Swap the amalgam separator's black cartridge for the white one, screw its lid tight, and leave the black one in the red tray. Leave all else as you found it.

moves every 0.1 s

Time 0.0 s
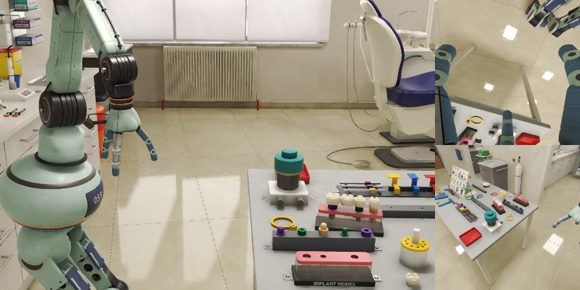C518 R436621579501600499513501599142t500418647i571541647m429541647e394511638

hold
B502499500
B508496500
B517491501
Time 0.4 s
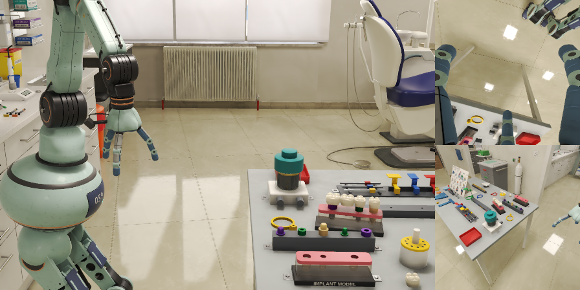C518 R438621578501600499513501599142t500418647i571541647m429541647e395511637

B526486501
B533482501
B540478501
B546475502
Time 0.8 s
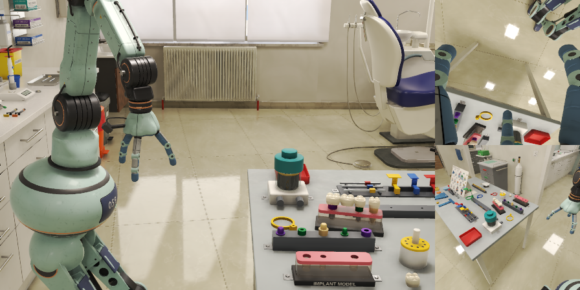C518 R450621569501600499512501599142t500418647i571541647m429541647e408511628

B550473502
B554471502
B558468502
B560467502
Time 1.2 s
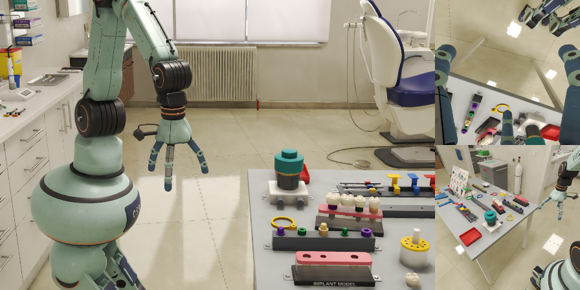C518 R476621552501600499512501599142t500418647i571541647m429541647e429511613

B560468502
B560468502
B558469502
B554471501
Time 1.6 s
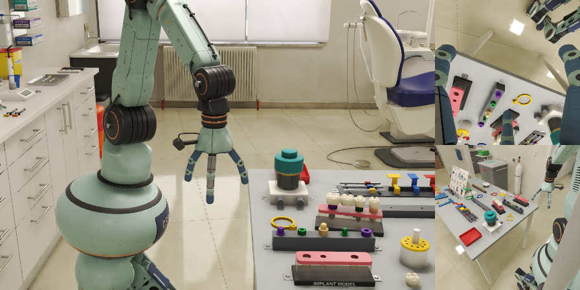C518 R501621535501600499511500599142t500418647i571541647m429541647e454511596

B550473501
B545475502
B540478502
B532483501
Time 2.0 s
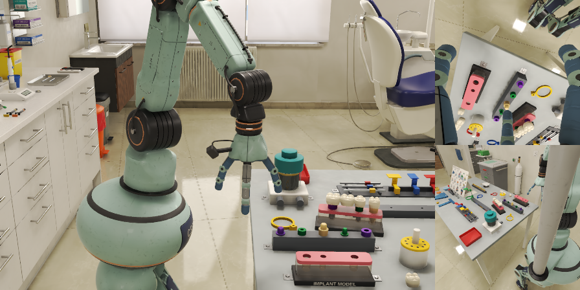C518 R517621524501600500511500599142t500418647i571541647m429541647e473511582

B525487500
B516491500
B508496500
hold
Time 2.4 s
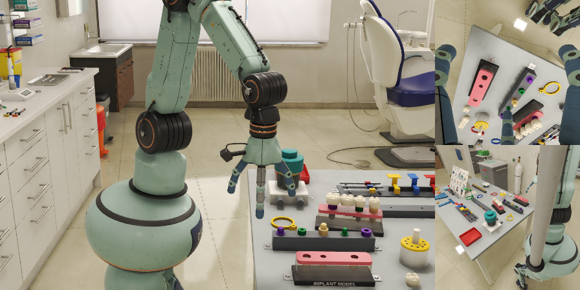C518 R525621519501600500511500599142t500418647i571541647m429541647e480511577

hold
hold
hold
R501500500500501500500t500501500i499500500m501500500
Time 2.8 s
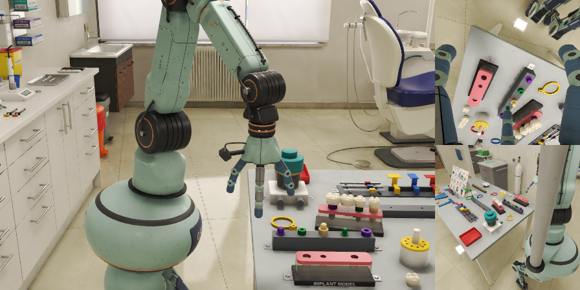C518 R524621519501600499511500599142t500418647i571541647m429541647e480511578

R503497504500506500500t500512500i490494500m510494500
R507494509501512501500
R515491519501524501500t500511500i491495500m509495500
R523489527500535500500t500507499i491495499m509495499
